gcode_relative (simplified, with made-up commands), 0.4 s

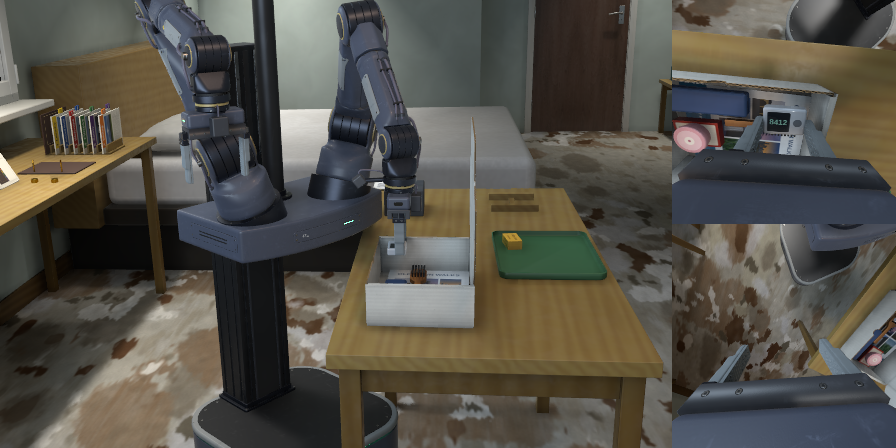R 269 -373 294, 0 0 -100, 30 96 0, 100. L 414 -15 88, 0 0 -100, -63 78 0, 57. Base. Camera 1513 -1223 643, -70 65 -30, 69 72 -4

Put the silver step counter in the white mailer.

T1 G91 G1 X0.2 Y0.4 Z0.1
T2 G91 G1 X0.9 Y0.1 Z-51.4 A0.0 B0.0 C0.0 S54.9
